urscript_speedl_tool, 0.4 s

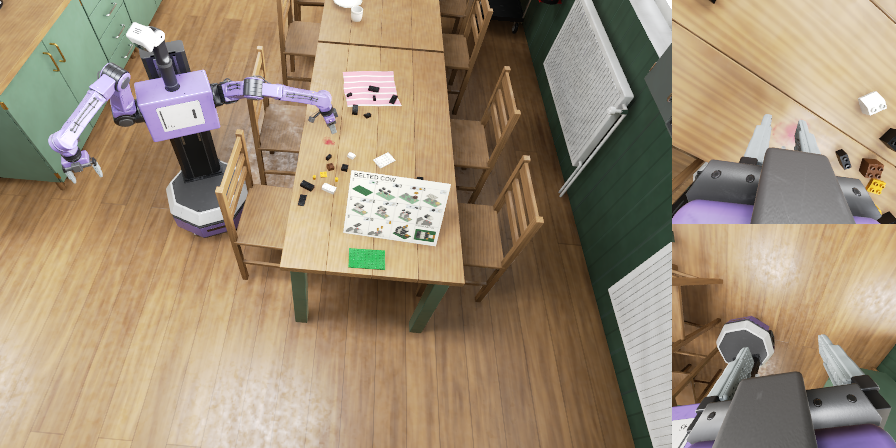R -994 1472 1176, 0 100 0, -94 0 -35, 94. L 46 1613 1643, 25 97 8, 31 0 -95, 35. Base. Camera 2431, 3 84 55, 100 -4 0

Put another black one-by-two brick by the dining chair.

speedl(in_tool([0.000, 0.000, 0.000, 0.00, 0.00, 0.00]), a=5) # right
rq_move(0) # right
speedl(in_tool([0.136, -0.191, 0.039, 0.07, 0.06, -0.20]), a=5) # left
rq_move(160) # left
set_base([0.000, 0.000, 0.000])
